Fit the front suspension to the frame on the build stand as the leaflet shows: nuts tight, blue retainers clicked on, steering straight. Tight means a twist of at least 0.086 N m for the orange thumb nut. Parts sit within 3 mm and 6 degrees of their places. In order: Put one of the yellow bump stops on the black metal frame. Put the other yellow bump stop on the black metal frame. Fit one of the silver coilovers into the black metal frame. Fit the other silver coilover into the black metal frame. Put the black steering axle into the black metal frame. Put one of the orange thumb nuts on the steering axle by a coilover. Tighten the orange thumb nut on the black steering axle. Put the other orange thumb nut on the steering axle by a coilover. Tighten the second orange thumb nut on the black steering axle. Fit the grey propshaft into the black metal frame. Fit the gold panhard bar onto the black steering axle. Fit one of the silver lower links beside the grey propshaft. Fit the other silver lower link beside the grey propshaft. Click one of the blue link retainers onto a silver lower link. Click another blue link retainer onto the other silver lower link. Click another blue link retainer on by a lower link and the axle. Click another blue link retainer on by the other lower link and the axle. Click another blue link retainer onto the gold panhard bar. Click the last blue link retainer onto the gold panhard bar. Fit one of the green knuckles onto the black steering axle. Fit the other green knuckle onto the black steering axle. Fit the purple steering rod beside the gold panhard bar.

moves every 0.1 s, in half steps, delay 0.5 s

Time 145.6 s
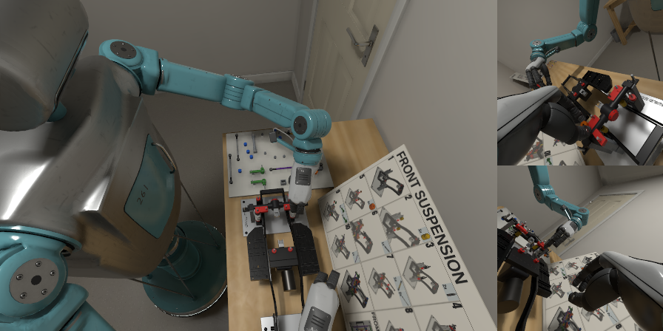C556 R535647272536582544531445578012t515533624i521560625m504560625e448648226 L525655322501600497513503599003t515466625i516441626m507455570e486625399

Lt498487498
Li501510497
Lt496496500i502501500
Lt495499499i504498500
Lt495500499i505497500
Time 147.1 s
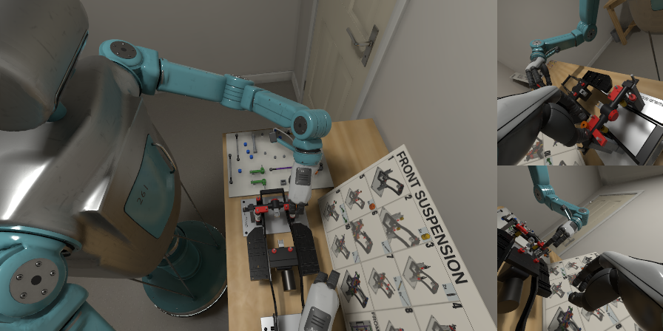C556 R535647272536582544531445578012t515533624i521560625m504560625e448648226 L525655322501600497513503599008t514470625i518437626m507455570e486625399

Lt497490497i502510497
Lt498489497
Lt498488497i504510497
Lt498488498i503511497
Lt498487498i503511497
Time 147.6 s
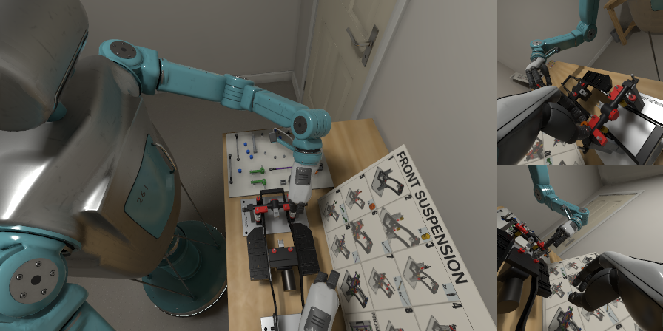C556 R535647272536582544531445578012t515533624i521560625m504560625e448648226 L525655322501600497513503599002t515466625i517442626m507455570e486625399

hold
Lt501487497i500510497
Lt496498499i503499500
Lt494500499i505497500
Lt496501499i504496500
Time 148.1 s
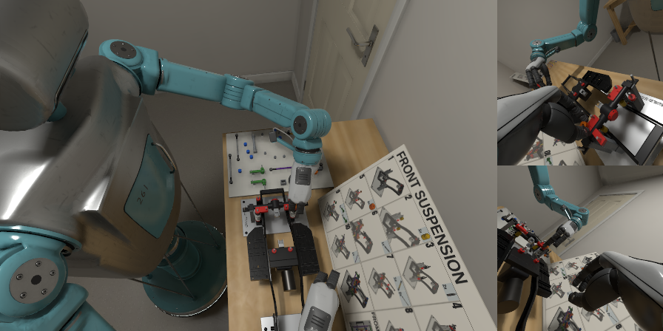C556 R535647272536582544531445578012t515533624i521560625m504560625e448648226 L525655322501600497513503599000t511465625i521444626m507455570e486625399

Lt500504499i499494500
Lt508506500i493493500
Lt512506500i489494500
Lt511503500i491498500
Lt506497499i495503499
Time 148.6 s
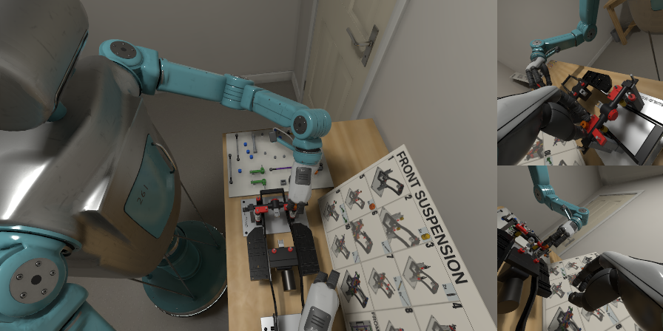C556 R535647272536582544531445578012t515533624i521560625m504560625e448648226 L525655322501600497513503599000t504464625i526445626m507455570e486625399

Lt502491499i499509499
Lt501488498i501512498
Lt498489498i501511498
Li502510497
hold
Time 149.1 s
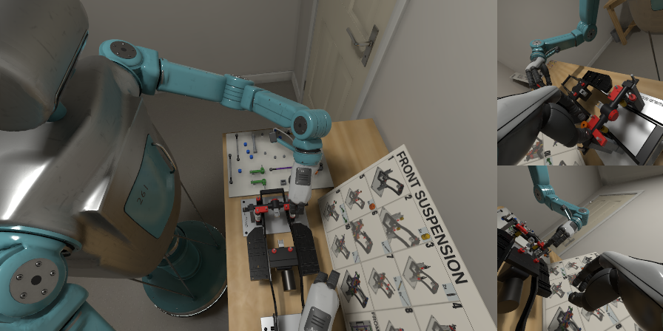C556 R535647272536582544531445578012t515533624i521560625m504560625e448648226 L525655322501600497513503599008t515469624i516437626m507455570e486625399

Lt498489497i503510497
Lt497489497i503510497
Lt497488497i504510497
Lt498487498i503511497
Lt499487498i502511497
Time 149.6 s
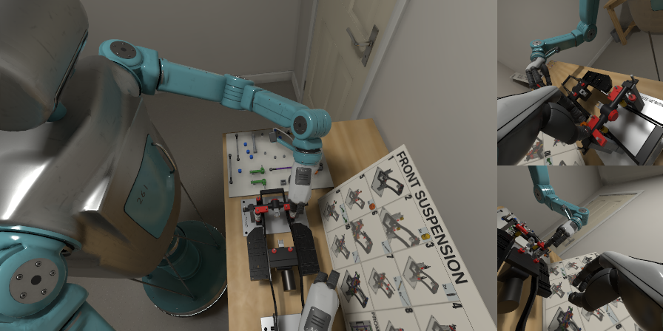C556 R535647272536582544531445578012t515533624i521560625m504560625e448648226 L525655322501600497513503599002t515466625i516442626m507455570e486625399

hold
L501502497t496497499i503500500
Lt494499499i504497500
Lt494500499i505496500
Lt498502499i501495500
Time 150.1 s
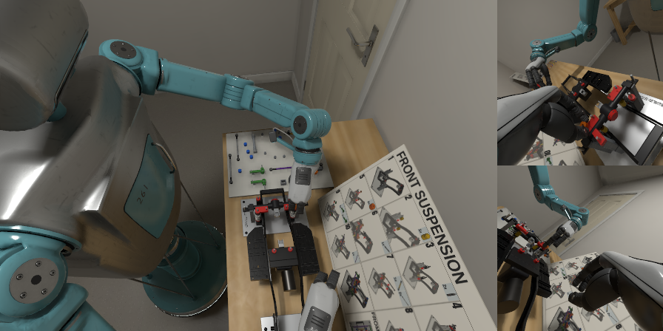C556 R535647272536582544531445578012t515533624i521560625m504560625e448648226 L525655323501600497513503599000t510465625i522445626m507455570e486625399

Lt505505500i496494500
Lt511506500i490494500
Lt512505500i489496500
Lt509500500i493501500
Lt504493499i498507499
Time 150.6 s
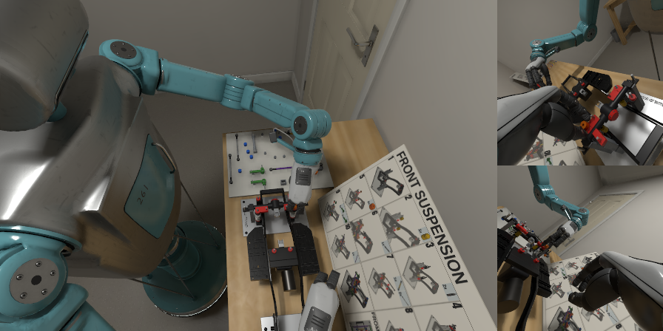C556 R535647272536582544531445578012t515533624i521560625m504560625e448648226 L525655322501600497513503599000t503464625i527443626m507455570e486625399

Lt502488498i501512498
Lt499488498i502512498
hold
Lt498490497i502510497
Lt498489497i503510497
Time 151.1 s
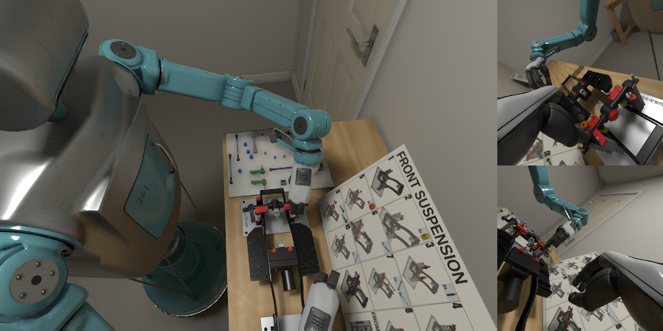C556 R535647272536582544531445578012t515533624i521560625m504560625e448648226 L525655322501600497513503599008t515469625i515438626m507455570e486625399

Lt498488497i503511496
Lt498488497i503511496
Lt499487497i502511496
Li502511497
L500500500t502487498
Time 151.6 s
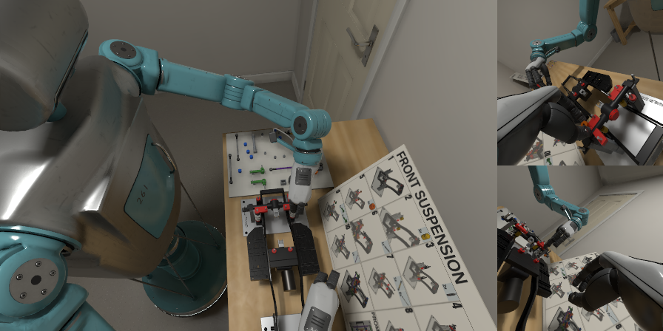C556 R535647272536582544531445578012t515533624i521560625m504560625e448648226 L525655322501600497513503599003t514466625i516442627m507455570e486625399

Lt498497500i503502500
Lt497499500i504500500
Lt496501500i505498500
Lt498502500i503497500
Lt502504500i497495500
